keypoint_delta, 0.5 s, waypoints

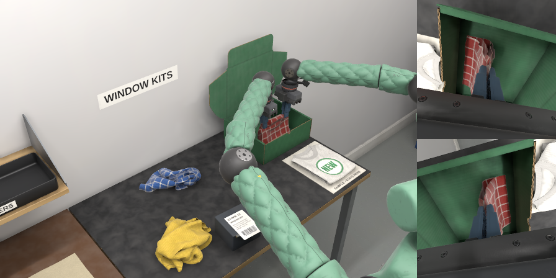R 312 1098 1666, -6 100 -6, 64 -1 -77, 3. L 213 1097 1585, 7 100 5, -64 1 77, 3. Base. Camera 1223, -1 59 81, 100 2 0

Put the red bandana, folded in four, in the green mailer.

R476536529496500504502500497 L476536529502501497497501504 B500500500
